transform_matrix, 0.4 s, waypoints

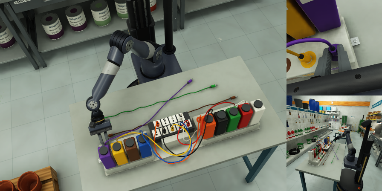R 554 -389 75, 74 0 -68, 0 -100 0, 15. Base. Camera 1221 -237 1443, -55 7 -83, 27 96 -10
matrix: 0.676 0.002 0.737 0.554 0.001 -1.000 0.002 -0.389 0.737 -0.001 -0.676 0.075; gripper: 0.015
base: 0.000 0.000 0.000

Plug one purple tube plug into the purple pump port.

matrix: 0.700 0.005 0.714 0.554 -0.003 -1.000 0.010 -0.389 0.714 -0.009 -0.700 0.077; gripper: 0.000
